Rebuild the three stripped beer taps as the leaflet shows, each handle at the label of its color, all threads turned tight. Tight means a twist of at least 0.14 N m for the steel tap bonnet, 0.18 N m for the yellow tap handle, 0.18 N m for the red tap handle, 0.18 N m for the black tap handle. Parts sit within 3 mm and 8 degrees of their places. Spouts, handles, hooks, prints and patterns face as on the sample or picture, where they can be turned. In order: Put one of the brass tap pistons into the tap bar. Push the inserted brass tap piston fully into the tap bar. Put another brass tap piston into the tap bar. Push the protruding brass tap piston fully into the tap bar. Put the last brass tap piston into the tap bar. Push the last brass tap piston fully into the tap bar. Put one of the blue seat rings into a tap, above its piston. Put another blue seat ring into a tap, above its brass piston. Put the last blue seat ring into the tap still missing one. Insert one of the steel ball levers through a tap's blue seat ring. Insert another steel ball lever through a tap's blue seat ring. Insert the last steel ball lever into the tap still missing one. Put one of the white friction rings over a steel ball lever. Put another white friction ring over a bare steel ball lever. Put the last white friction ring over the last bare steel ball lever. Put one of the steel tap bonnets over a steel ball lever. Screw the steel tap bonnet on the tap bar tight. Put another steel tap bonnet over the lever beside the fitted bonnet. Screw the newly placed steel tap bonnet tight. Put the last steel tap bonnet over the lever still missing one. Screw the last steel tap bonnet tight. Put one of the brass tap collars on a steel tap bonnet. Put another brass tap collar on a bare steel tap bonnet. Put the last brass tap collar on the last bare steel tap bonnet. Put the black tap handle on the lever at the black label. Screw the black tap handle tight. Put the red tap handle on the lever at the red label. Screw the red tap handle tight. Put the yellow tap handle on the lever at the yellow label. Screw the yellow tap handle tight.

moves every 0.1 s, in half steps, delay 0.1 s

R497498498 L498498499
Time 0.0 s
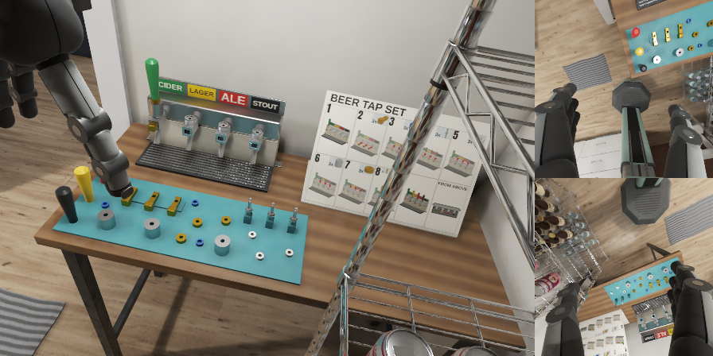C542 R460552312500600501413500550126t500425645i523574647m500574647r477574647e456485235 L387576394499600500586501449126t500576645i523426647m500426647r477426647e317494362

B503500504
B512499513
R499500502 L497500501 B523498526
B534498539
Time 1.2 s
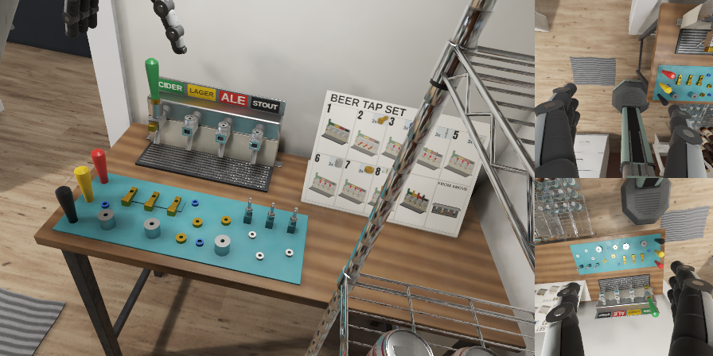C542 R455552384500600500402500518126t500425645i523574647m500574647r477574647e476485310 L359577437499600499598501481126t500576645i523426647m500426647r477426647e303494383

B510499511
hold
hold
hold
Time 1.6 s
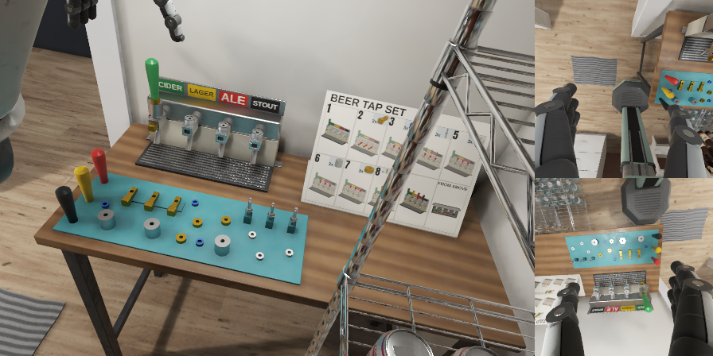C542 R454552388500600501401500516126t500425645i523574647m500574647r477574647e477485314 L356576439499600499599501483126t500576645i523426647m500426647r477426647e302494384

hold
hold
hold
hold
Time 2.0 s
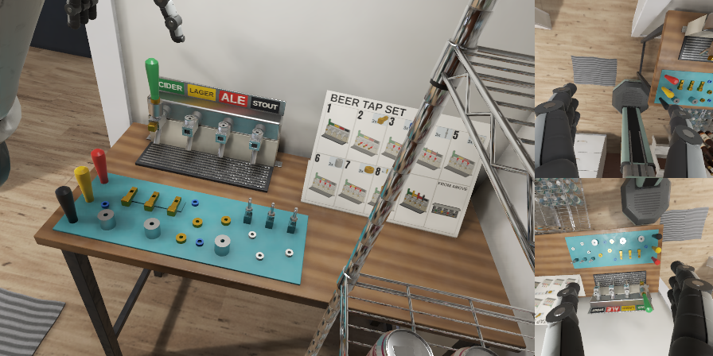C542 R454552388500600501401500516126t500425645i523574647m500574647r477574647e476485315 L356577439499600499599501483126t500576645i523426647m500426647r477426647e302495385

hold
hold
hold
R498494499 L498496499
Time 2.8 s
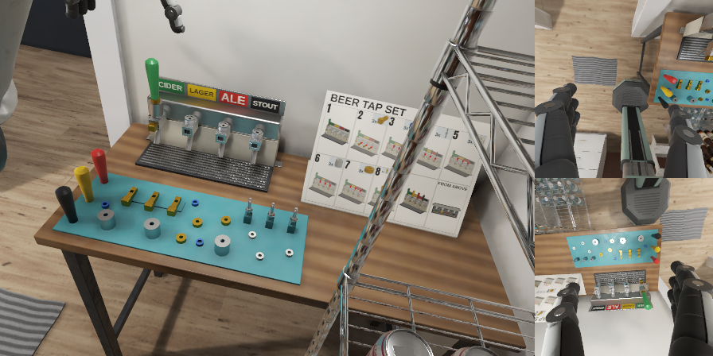C542 R454546388500600501401500516126t500425645i523574647m500574647r477574647e476480314 L357571439499600499599501483126t500576645i523426647m500426647r477426647e302489384

R498448496e492454504 L498448496e507458500
R498450499e494456505 L498450499e507458500
R498460499e498460506 L498460499e505462503
R498460499e499460504 L498462499e503462502
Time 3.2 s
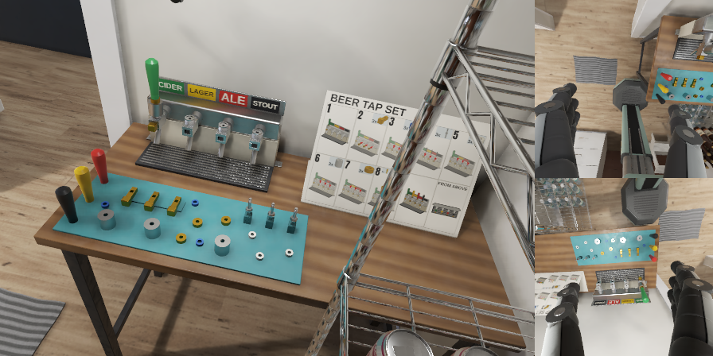C542 R454536388500600501401500516126t500425645i523574647m500574647r477574647e475470314 L356560439499600499599501483126t500576645i523426647m500426647r477426647e303479384

R499460497e499460504 L499460497e503462502
R499456497e498458503 L499458497e503460502
R498458496e499458504 L498458496e503460502
R497458498e501460506 L498458496e502462504
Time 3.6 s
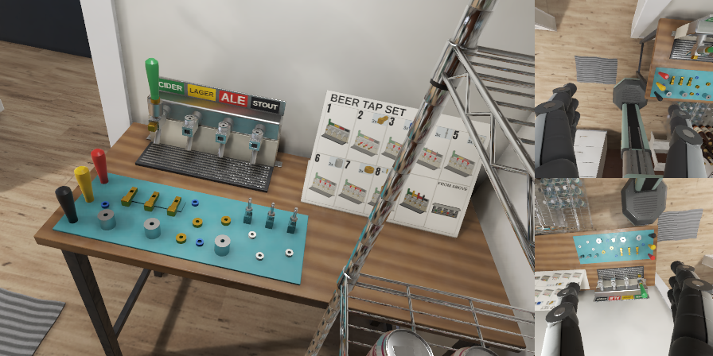C542 R454528388500600501401500516126t500425645i523574647m500574647r477574647e475463314 L357552439499600499599501483126t500576645i523426647m500426647r477426647e303473384

R497460498e501460506 L498460496e502462504
R498460499e499458504 L498460499e505460503
R499458497e499458504 L498458499e505460503
R499456497e499458504 L499458497e503462502
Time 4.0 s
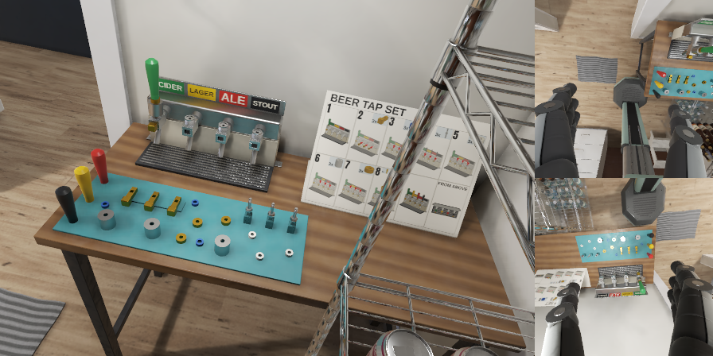C542 R454519388500600501401500516126t500425645i523574647m500574647r477574647e475454314 L356543439499600499599501483126t500576645i523426647m500426647r477426647e303464384

R498458496e501460506 L498460496e502462504
R498466496e505462506 L498466496e501464506
R498480496e507474507 L497480498e502476508
L498492499
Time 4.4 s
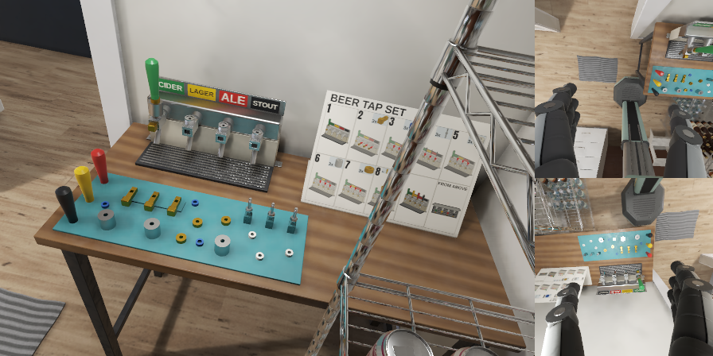C542 R454511388500600501401500517126t500425645i523574647m500574647r477574647e477444314 L356536439499600499599501483126t500576645i523426647m500426647r477426647e302454385

R498498499
hold
hold
L498496496
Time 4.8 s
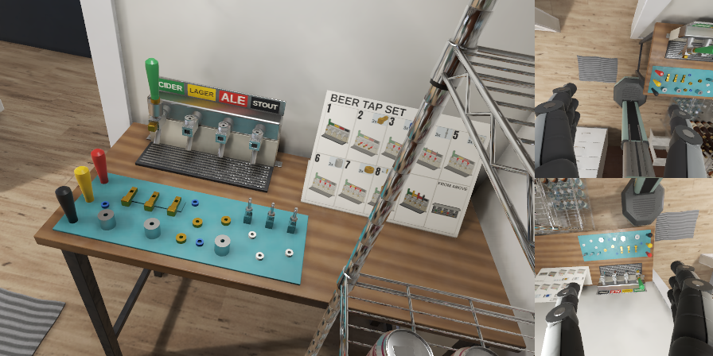C542 R454511388500600501401500516126t500425645i523574647m500574647r477574647e477444315 L357536439499600499599501483126t500576645i523426647m500426647r477426647e302454385

hold
R501500496
R503504495499502502500
R510508492498504506500
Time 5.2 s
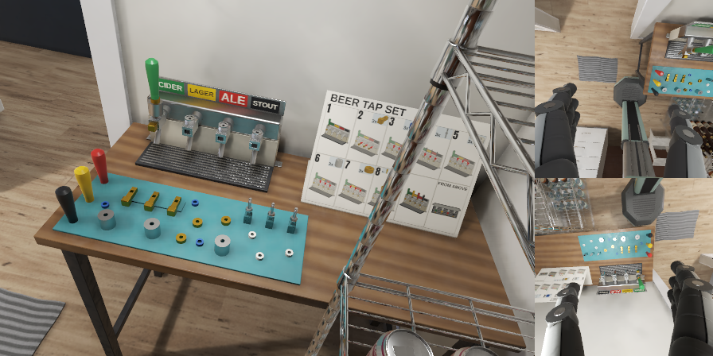C542 R454511388500600501401500517126t500425645i523574647m500574647r477574647e477444314 L356535439499600499599501483126t500576645i523426647m500426647r477426647e302454385

R515512489497506508500e516510494
R519518486496508509500e518512491
R522524481497510512500e525516488
R526530479495512514500e533524487
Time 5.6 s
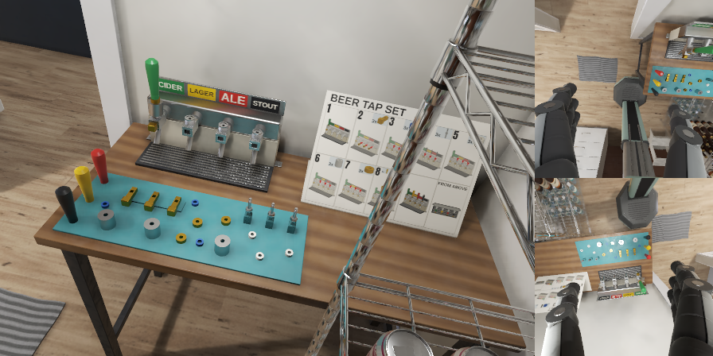C542 R458515386493600498403494522126t500425645i523574647m500574647r477574647e480447313 L356536439499600499599501483126t500576645i523426647m500426647r477426647e302454385

R527536475494512515500e538530487
R525542474492514519500e542534485
R522548471491514523500e546540483
R520556467490514525500e548548479
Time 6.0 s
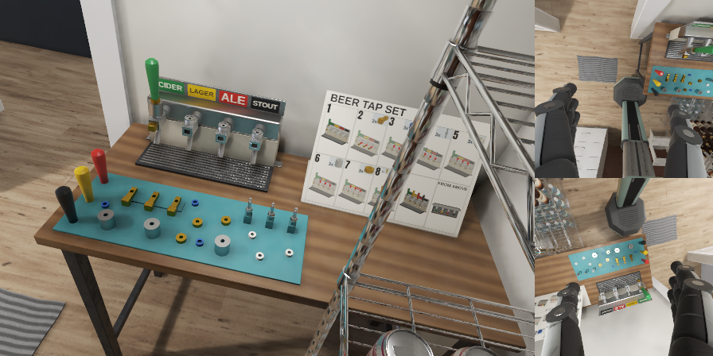C542 R464524381479598495407482532126t500425645i523574647m500574647r477574647e489453308 L357535439499600499599501483126t500576645i523426647m500426647r477426647e302454385

R516560465489514527500e549554478
R512564465491516528500e550560476
R506568466492516529500e550568473
R503572468492516529500e547576474
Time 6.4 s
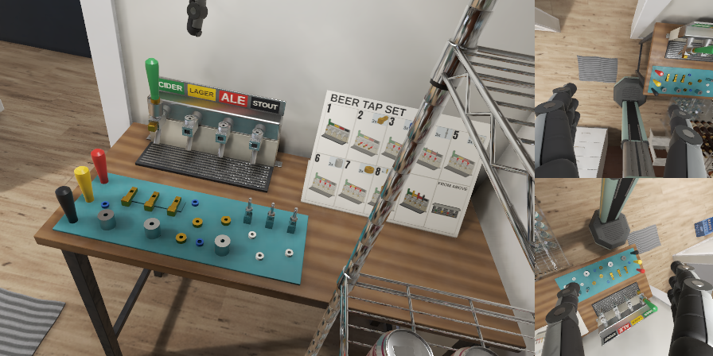C542 R467538374459591492417466544126t500425645i523574647m500574647r477574647e500466302 L357535439499600499599501483126t500576645i523426647m500426647r477426647e302454385

R500574476494518527500e545582477
R499572487497518522500e540584481 L497498498
R498572496501518520500e534588482
R495572504503516517500e528588488
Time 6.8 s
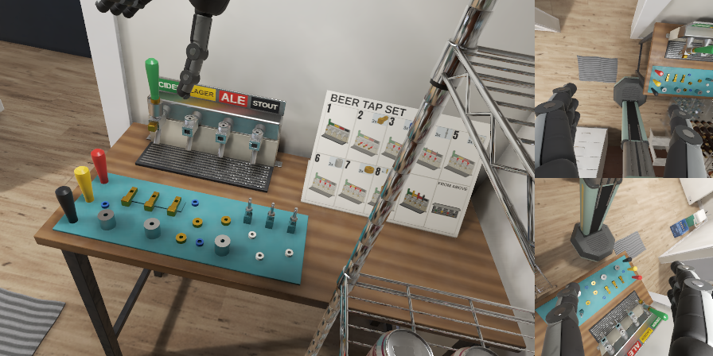C542 R467556370439579497434451556126t500425645i523574647m500574647r477574647e512489295 L357535439499600499599501483126t500576645i523426647m500426647r477426647e302454385

R489574512503514514500e526590498
R480576518500514510500e520590509
R470578523500510507500e518590520
R456580526500506507500e513596533
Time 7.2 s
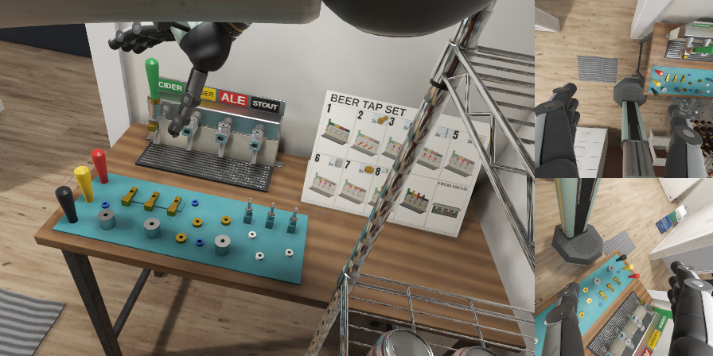C542 R464573375431573504444444562126t500425645i523574647m500574647r477574647e517509296 L357535439499600499599501483126t500576645i523426647m500426647r477426647e302454385

R445576528500502507500e510590543
R434572530499498504500e504580554
R428570528498494499500e496572563
R419564530501490496500e493566578
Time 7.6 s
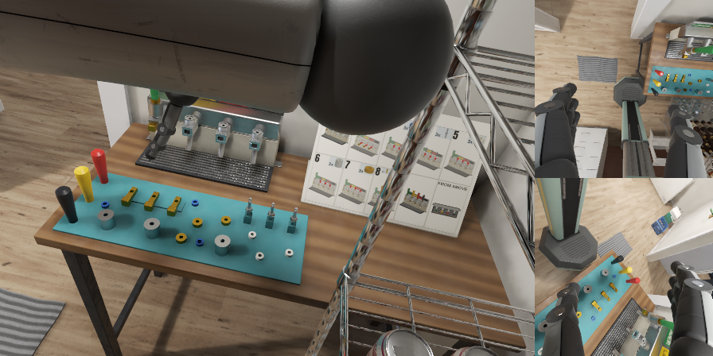C542 R451590382429570502446443561126t500425645i523574647m500574647r477574647e518526307 L357535439499600499599501483126t500576645i523426647m500426647r477426647e302454385

R418562524499488494500e488554581
R420558521500486490500e483542585
R424552519500486486500e480526590
R432548514501484484500e475516590
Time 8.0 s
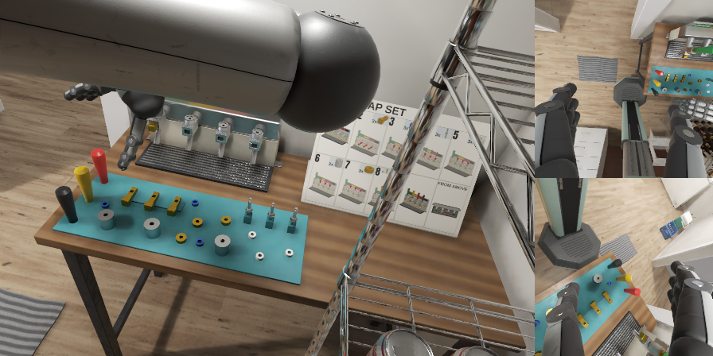C542 R434603388434575494436447556126t500425645i523574647m500574647r477574647e514535326 L357535439499600499599501483126t500576645i523426647m500426647r477426647e302454385

R442546511504482481500e472510587
R453542509506482477500e470500583
R460540509507482476500e466490586
R472536510508482474500e464476584
